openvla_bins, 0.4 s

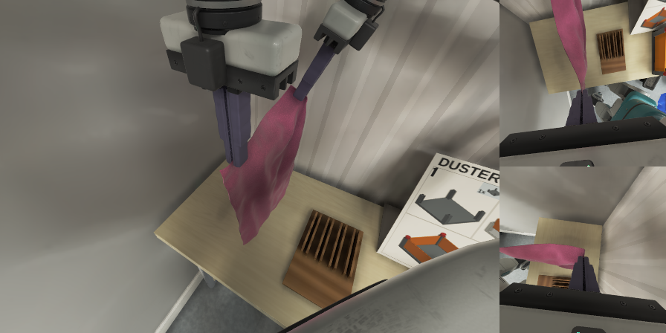R 112 -161 440, -31 51 80, 54 -61 59, 2. L -19 -17 301, 1 67 74, 84 39 -37, 2. Base. Head -22 46. Camera 582, 0 -69 -72

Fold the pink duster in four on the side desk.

96 119 148 128 128 128 0 95 119 148 132 123 132 0 128 128 128 128 128
